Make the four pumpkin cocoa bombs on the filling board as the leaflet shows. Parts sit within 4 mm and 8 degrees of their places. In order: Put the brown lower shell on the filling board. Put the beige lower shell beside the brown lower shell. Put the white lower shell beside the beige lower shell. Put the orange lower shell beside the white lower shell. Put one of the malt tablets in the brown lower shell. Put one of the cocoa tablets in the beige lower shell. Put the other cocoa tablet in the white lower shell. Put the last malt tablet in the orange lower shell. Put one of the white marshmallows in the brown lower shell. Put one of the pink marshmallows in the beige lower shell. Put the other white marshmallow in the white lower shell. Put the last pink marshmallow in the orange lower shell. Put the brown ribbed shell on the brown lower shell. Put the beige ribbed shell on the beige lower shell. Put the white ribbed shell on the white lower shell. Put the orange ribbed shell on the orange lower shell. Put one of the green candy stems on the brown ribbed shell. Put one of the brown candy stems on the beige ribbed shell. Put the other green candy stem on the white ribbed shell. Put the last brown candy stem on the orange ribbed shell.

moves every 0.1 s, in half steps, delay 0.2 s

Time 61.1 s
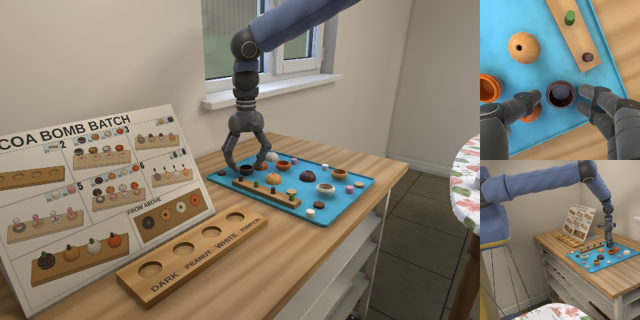C522 R508590471500600500404500473056t500460677i515538678m485538678e602450456

R500504497t500506500i500495500m500495500
Rt500506500i500495500m500495500
Rt500506500i500495500m500495500
Rt500501500i500495500m500499500
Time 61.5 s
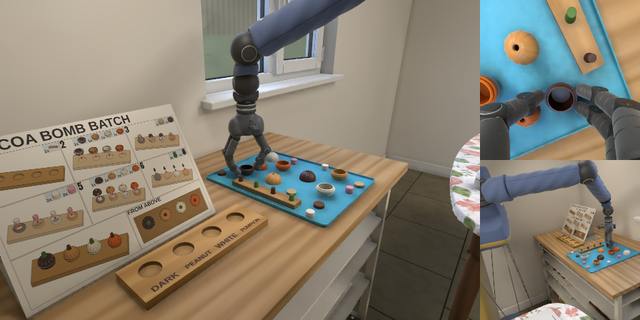C522 R508592471500600500404500473045t500466677i515533678m485533678e602451456

Rt500503499i500499500m500498500
R500494497t500505498i500498499m500497499
R499480496
R498460491t500506499i500496499m500496499e498478497
